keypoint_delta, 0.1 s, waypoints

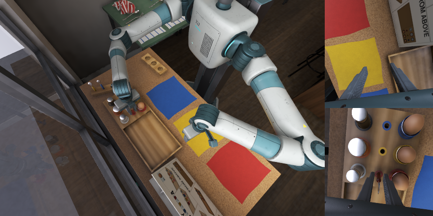R -186 828 369, 0 100 0, 78 0 63, 26. L 145 726 189, 0 100 1, -85 0 -52, 66. Base. Camera 892, 0 91 42, 100 1 0

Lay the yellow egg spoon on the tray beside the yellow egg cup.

R500459501500499498500499499 L500500500 B500500500
